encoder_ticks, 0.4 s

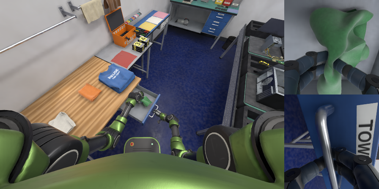R joints 12 -12 72 37 -50 -82, 444 -126 723, 63 71 -31, 21 23 95, 0, tips 0 -5 141, 12 -5 142, -12 -3 143. L joints -22 6 78 13 -40 164, 543 11 781, 7 -9 -99, 85 -52 10, 4, tips 0 9 141, 12 -12 145, -12 -12 144. Torso joints 693. Base. Head 0 60. Camera 100 0 1681, 50 0 -87, 0 -100 0
2179,1915,2871,2471,1482,1117,0,0,-5,141,12,-5,142,-12,-3,143,1800,2119,2940,2201,1592,3917,4,0,9,141,12,-12,145,-12,-12,144,693,0,0,2048,2047,2732

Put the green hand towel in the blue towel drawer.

2182,1913,2875,2469,1479,1118,0,0,19,125,12,-21,132,-12,-20,131,1809,2072,2948,2222,1628,3887,0,0,-14,127,12,10,134,-12,9,134,693,0,0,2048,2047,2732
